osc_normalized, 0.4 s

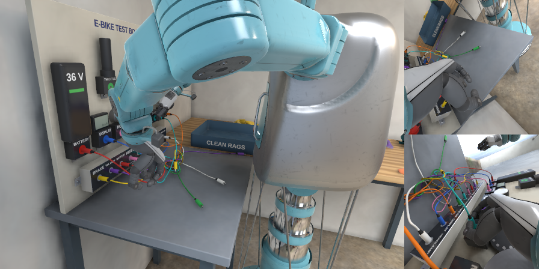R 584 -162 173, 46 2 -89, -6 100 0, 1, tips 19 36 106, 19 58 108, 6 46 62. L 387 313 130, 18 28 -94, 13 94 31, 13, tips 18 -28 106, 18 -66 108, 6 -44 74. Base. Camera 119 744 429, 27 -92 -30, -96 -29 4

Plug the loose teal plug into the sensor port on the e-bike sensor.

[0.050, 0.001, -0.006, 0.000, 0.000, 0.000, 1.00, 0.000, 0.000, 0.000, 0.000, 0.000, 0.000, 0.000, 0.000, 0.000, 0.000, 0.000, 0.000, 0.000, 0.000, 0.000, 0.74, 0.000, 0.000, 0.000, 0.000, 0.000, 0.000, 0.000, 0.000, 0.000, -0.002, 0.000, 0.000]
